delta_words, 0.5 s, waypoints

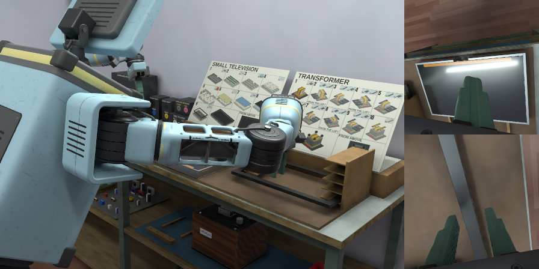R 244 466 1226, 0 100 0, -71 0 -71, 33. L -219 306 1538, 17 94 -28, -34 33 88, 0. Base. Camera 1353, 1 28 96, 100 -3 0

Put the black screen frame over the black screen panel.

R left 1 tipaway 0 L left 1 tipaway 0 open 1 B505492500
